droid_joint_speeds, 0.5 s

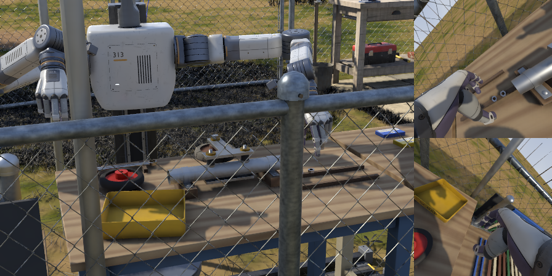R joints 81 44 -57 102 -121 95 -132, 604 -208 222, 0 0 -100, 100 -1 0, 48, tips 15 15 124, 24 78 125, 6 79 125, -10 40 66, -21 39 60. L joints 108 80 -113 100 73 -52 33, 558 472 89, 0 0 -100, -99 -12 0, 66, tips 18 -2 124, 18 -97 125, 4 -68 118, -10 -40 66, -21 -39 60. Torso joints 595. Base. Camera 2090 -86 651, -94 16 -31, 17 98 -2

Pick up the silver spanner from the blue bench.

[0.00, 0.00, 0.00, 0.00, 0.00, 0.00, 0.00, 0.49, 0.000, 0.000, 0.000, 0.000, 0.000, 0.000, 0.000, 0.000, 0.000, 0.000, 0.000, 0.000, 0.000, 0.000, 0.000, 0.00, 0.00, 0.00, 0.00, 0.00, 0.00, 0.00, 0.00, -0.004, 0.002, -0.001, 0.007, -0.002, -0.001, 0.003, -0.020, 0.000, 0.000, 0.000, 0.000, 0.000, 0.000, 0.000, 0.000, 0.000, 0.000, 0.000]
